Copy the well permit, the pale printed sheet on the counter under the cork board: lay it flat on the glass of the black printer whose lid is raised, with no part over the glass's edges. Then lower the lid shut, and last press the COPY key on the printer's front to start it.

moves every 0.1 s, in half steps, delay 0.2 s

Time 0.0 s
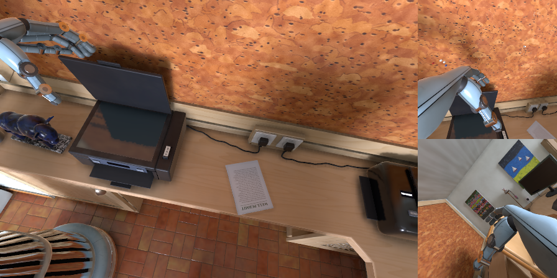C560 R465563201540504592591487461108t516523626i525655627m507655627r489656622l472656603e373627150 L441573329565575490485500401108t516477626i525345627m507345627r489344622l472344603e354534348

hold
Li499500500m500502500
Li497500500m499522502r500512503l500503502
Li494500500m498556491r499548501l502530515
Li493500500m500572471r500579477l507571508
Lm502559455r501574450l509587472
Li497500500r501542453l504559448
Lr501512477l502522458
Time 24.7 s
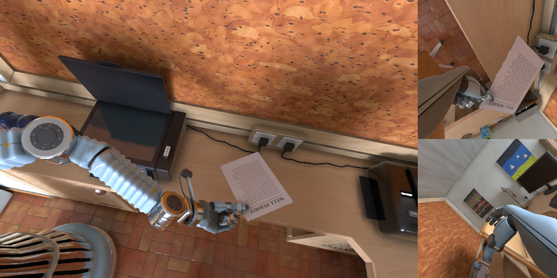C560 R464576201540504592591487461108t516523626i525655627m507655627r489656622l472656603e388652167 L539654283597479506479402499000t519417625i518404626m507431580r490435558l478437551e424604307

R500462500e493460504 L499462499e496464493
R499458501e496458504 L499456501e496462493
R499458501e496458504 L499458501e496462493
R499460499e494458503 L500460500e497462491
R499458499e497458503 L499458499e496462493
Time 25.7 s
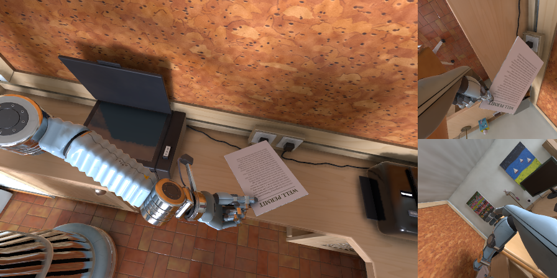C560 R465554201540504592591487461108t516523626i525655627m507655627r489656622l472656603e385629168 L539632283597479506479402499000t519417625i518404626m507431580r490435558l478437551e422583303

R497460500e497460503 L499460501e497464494
R499460501e497460503 L499460501e497462494
R500462500e497460503 L499460499e497462494
R499462499e497460503 L499460499e497464494
R499458499e500458503 L499458499e499464496
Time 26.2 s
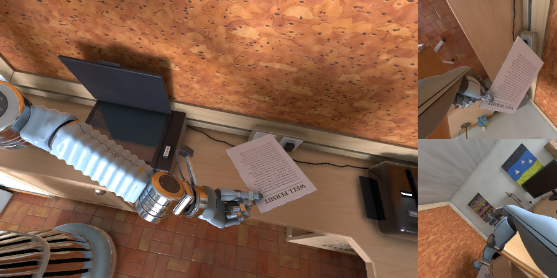C560 R465543201540504592591487461108t516523626i525655627m507655627r489656622l472656603e384618169 L539621283597479507479402499000t519417625i518404626m507431580r490435558l478437551e421573302

R500458500e500458503 L499460501t496482491e499464496
R500458500e500458503 L499458501e499462496
R499460501e499458501 L500458500e499462496
R497460500e499460501 L500458500500500500500e499464496
R499460499e500460503 L499460499e499464496
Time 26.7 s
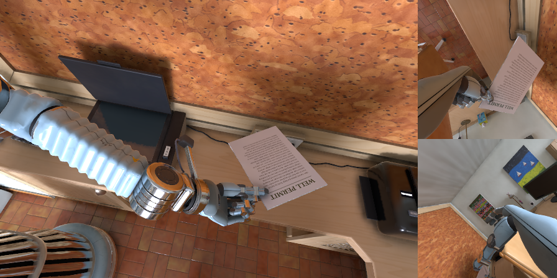C560 R465532201540504592591487461108t516523626i525655627m507655627r489656622l472656603e384607170 L539610283598479507479402499000t519416625i518403627m507432580r490435558l478437551e421563301

R499460499e501458504 L499460499e499464496
R499462501e498460504 L500462500e499466496
R499468501e496464504 L499468501e499468496
R499474499e493470504 L499474501e499472496
R499480499e496478504 L500480500e499482496
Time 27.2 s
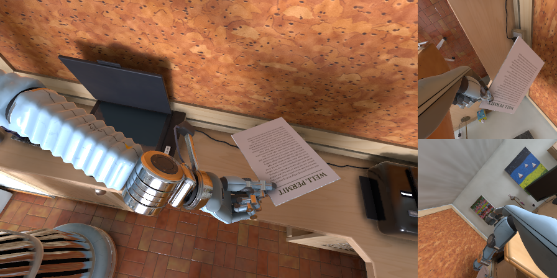C560 R465521201540504592591487461108t516523626i525655627m507655627r489656622l472656603e383596170 L539599283598479507479402499000t519416625i518403627m507432580r490435558l478437551e420553300

R500488500e500486503 L499486499e499492499
R500494500e503494503
hold
hold
L500496500
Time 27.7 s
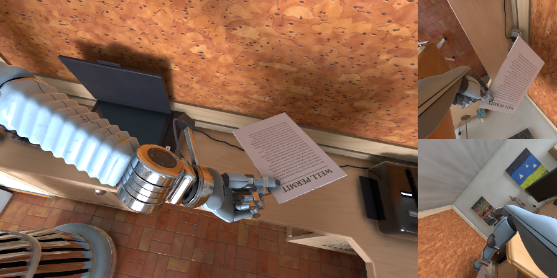C560 R465517201540504592591487461108t516523626i525655627m507655627r489656622l472656603e382591171 L539595283598479507479402499000t519416625i518403627m507432580r490435558l478437551e420549300

hold
hold
L490502504500496503500
L479510507498492504500
L460522513500488506500
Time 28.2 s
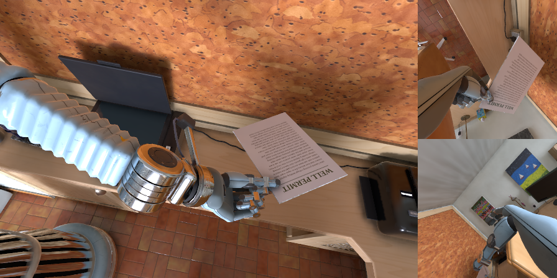C560 R465517201540504592591487461108t516523626i525655627m507655627r489656622l472656603e382591171 L539595283598479507479402499000t519416625i518403627m507432580r490435558l478437551e420549300

L441534523498480510500
L426546529498474513500
L414554532497470514500
L409556535495468515500
L407556536497468517500
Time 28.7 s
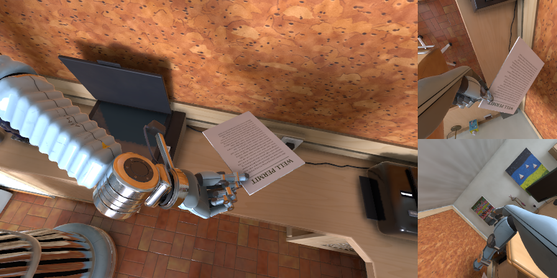C560 R465517201540504592591487461108t516523626i525655627m507655627r489656622l472656603e382591171 L524605289596488524489401498000t519416625i518403627m507432580r490435558l478437551e417550308

L410556536497468517500
L410558536497466517500
L410558536498466516500
L409558535498468516500
L411558540497470517500
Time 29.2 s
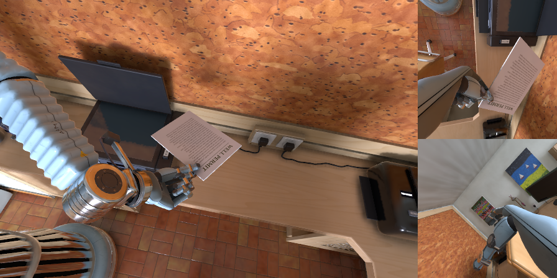C560 R465517201540504592591487461108t516523626i525655627m507655627r489656622l472656603e382591171 L499621300585504552504400500000t519416625i518403627m507432580r490435558l478437551e412555317

L414558546497470517500
L415556550497474514500
L418556556497476511500
L419554560498478510500
L421554562498480510500
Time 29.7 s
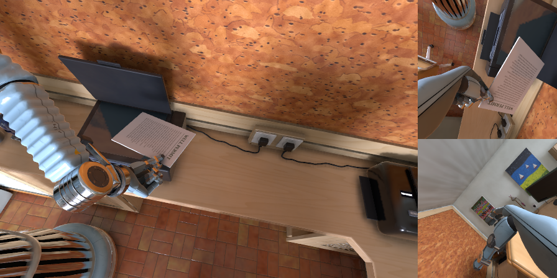C560 R465517201540504592591487461108t516523626i525655627m507655627r489656622l472656603e382591171 L474638313568516572516402506000t519416625i518403627m507432580r490435558l478437551e406561324

L421554562498482510500
L424554562498482510500
L434552555498484510500
L445548547500486508500
L462542536500490506500
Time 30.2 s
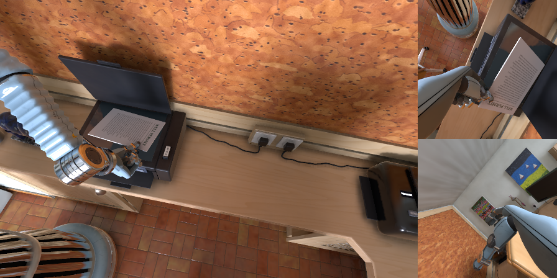C560 R465517201540504592591487461108t516523626i525655627m507655627r489656622l472656603e382591171 L452653331552522582523403512000t519416625i518403627m507432580r490435558l478437551e396565334

L480536525500494503500e496510498
L493530515
L498524510
L498518507
L501510504
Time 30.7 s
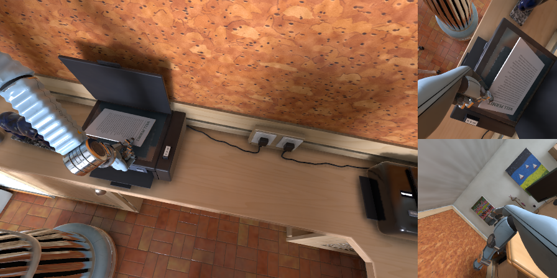C560 R465517201540504592591487461108t516523626i525655627m507655627r489656622l472656603e382591171 L445664339546524585526404513000t519416625i518403627m507432580r490435558l478437551e392568335

L501506501
hold
hold
L499502499496500501500t497486494i504520493m501501497
L500506500490498501500t498494498i502509498m500500499
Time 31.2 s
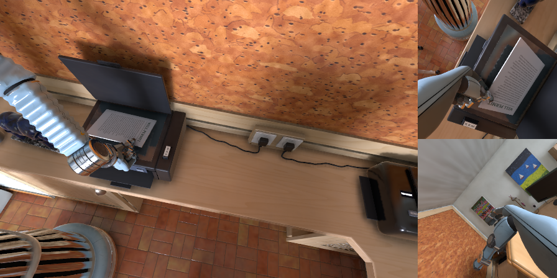C560 R465517201540504592591487461108t516523626i525655627m507655627r489656622l472656603e382591171 L445666340546524585526404513000t519416625i518403627m507432580r490435558l478437551e392570334

L503504500489498500500t500501500i500499500m500501500
L503500500490498498500i499497500m500501500
L503498500492498500500t500504499i499495499
L501496499490498501500t498510502i499485499m500498500r500501505l501502503
L500494500490498501500t497527502i499471499l501501503
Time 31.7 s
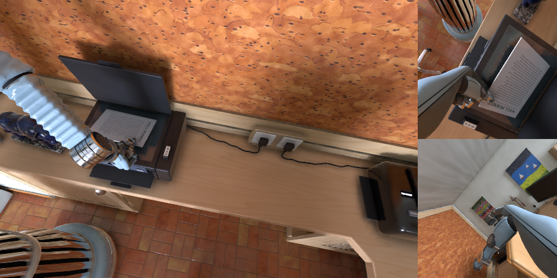C560 R465517201540504592591487461108t516523626i525655627m507655627r489656622l472656603e382591171 L446667340545531584526406521000t520418626i518401627m506433581r490435558l478437551e391569335

L500492503492498500500t497533503i499456497m501498500r500501509l501501507
L499496501490498501500t498535501i500446492r500500505
L496502498487498501500t499532500i502443488m500500501r500499505l501500503
L494508497487498501500t499524499i503447483r500500503l501500502
L492512494489498503500i503450479l501500502
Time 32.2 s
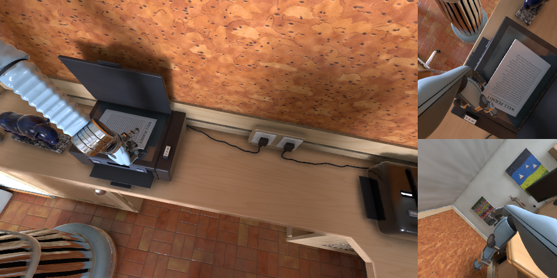C560 R464517201540503592591487461108t516523626i525655627m507655627r489656622l472656603e382591171 L447663341543539581526408530041t517457629i517368630m507431581r491436566l479439558e390565338

L490514496489498503500t500506498i502452477r499500503l501500502
L489514497489498503500t500505498i501454475l501500502
L489514497487498504500i500456474r500500502l501500502
L492512497487498504500i499458475
L492512497487498504500i498461476l501500501
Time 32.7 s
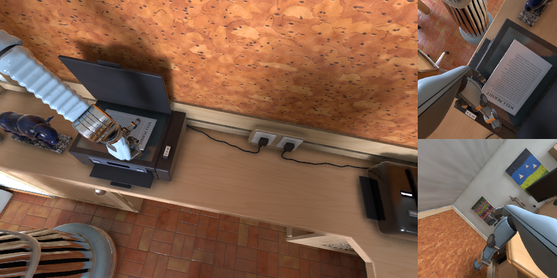C560 R464517201540503592591487461108t516523626i525655627m507655627r489656622l472656603e382591171 L448660343542546578525411539069t516477627i519352629m507432582r490436570l479439561e388562341

L492510497489498503500
L492510494490498501500i498467479
L492510491i498471481
L492508491i498474483
L493506490i498478486
